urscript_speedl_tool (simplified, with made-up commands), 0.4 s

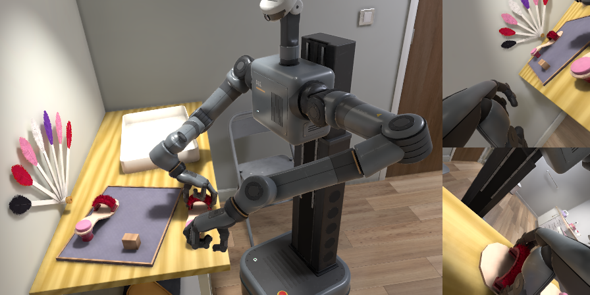R -136 785 984, 2 97 -23, 100 -4 -5, 70, tips 16 3 123, 28 90 124, 6 88 124, -14 43 57. L -95 674 654, -22 96 -19, 98 21 -7, 22, tips 17 -20 108, 26 -73 109, 6 -44 74, -13 -40 66. Base. Camera 815, -4 50 87, 100 8 0

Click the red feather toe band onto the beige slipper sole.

right: speedl(in_tool([0.000, 0.000, 0.009, 0.00, 0.00, 0.00]), a=5)
right: rq_move(110)
right: set_thumb([0.000, 0.000, 0.000])
right: set_index([0.000, 0.000, 0.000])
right: set_middle([0.000, 0.000, 0.000])
right: set_ring([0.000, 0.000, 0.000])
left: speedl(in_tool([0.000, 0.000, 0.000, 0.00, 0.00, 0.00]), a=5)
left: rq_move(194)
left: set_thumb([0.000, 0.000, 0.000])
left: set_index([0.000, 0.000, 0.000])
left: set_middle([0.000, 0.000, 0.000])
left: set_ring([0.000, 0.000, 0.000])
set_base([0.000, 0.000, 0.000])
